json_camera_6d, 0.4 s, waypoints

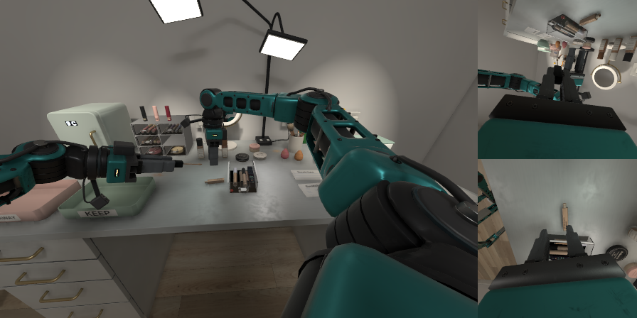R -94 1 584, -6 89 44, -26 -44 86, 34. L -185 13 416, 77 4 64, -58 -39 71, 17. Camera 404, 0 -88 -48
{"right": {"position": [-0.094, 0.001, 0.584], "rotation": [-0.963, 0.063, -0.261, -0.261, -0.443, 0.858], "gripper": 0.034}, "left": {"position": [-0.185, 0.013, 0.416], "rotation": [-0.277, 0.920, 0.275, -0.581, -0.389, 0.715], "gripper": 0.017}}

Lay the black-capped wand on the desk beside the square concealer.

{"right": {"position": [-0.100, -0.043, 0.486], "rotation": [-0.831, -0.009, -0.555, -0.509, -0.388, 0.768], "gripper": 0.034}, "left": {"position": [-0.185, 0.013, 0.416], "rotation": [-0.278, 0.920, 0.275, -0.582, -0.389, 0.714], "gripper": 0.015}}
